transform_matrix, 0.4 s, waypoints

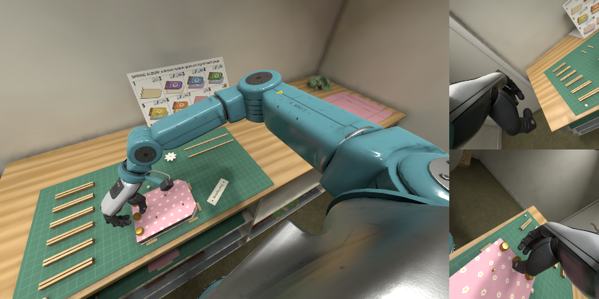R 424 50 76, 1 0 -100, 0 100 0, 24, tips 15 27 125, 24 66 126, 7 66 125. L 362 417 355, 0 0 -100, -100 0 0, 13, tips 17 -27 107, 17 -67 108, 6 -44 74. Base. Head -37 47. Camera 141 -48 519, 54 -41 -73, -60 -80 0
right matrix: -1.000 -0.004 0.006 0.424 -0.004 1.000 0.003 0.050 -0.006 0.003 -1.000 0.076; gripper: 0.024; thumb: 0.015 0.027 0.125; index: 0.024 0.066 0.126; middle: 0.007 0.066 0.125
left matrix: 0.002 -1.000 -0.001 0.362 -1.000 -0.002 -0.002 0.417 0.002 0.001 -1.000 0.355; gripper: 0.013; thumb: 0.017 -0.027 0.107; index: 0.017 -0.067 0.108; middle: 0.006 -0.044 0.074
base: 0.000 0.000 0.000
head: -0.644 0.821

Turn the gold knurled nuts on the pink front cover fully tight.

right matrix: -0.877 -0.480 0.004 0.388 -0.480 0.877 0.000 0.055 -0.004 -0.002 -1.000 0.068; gripper: 0.025; index: 0.024 0.067 0.126
left matrix: -0.002 -1.000 -0.002 0.362 -1.000 0.002 -0.004 0.417 0.004 0.002 -1.000 0.356; index: 0.018 -0.067 0.108
base: 0.000 0.000 -0.001
